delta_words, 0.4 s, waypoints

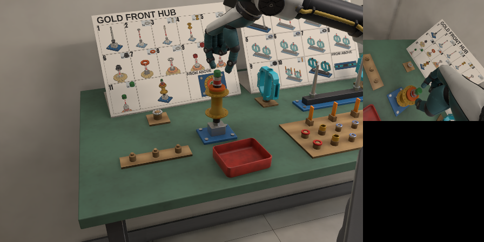R 80 270 726, -1 100 0, -72 -1 70, 16, tips 15 26 124, 15 69 126, 6 43 74, -10 40 66, -21 39 60. Base. Camera 458, -2 50 87, 100 4 0

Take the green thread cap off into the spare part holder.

R left 8 down 15 away 5 tipaway 0 close 1t500500500i500500500m500500499r500500500l501500499 B500500500
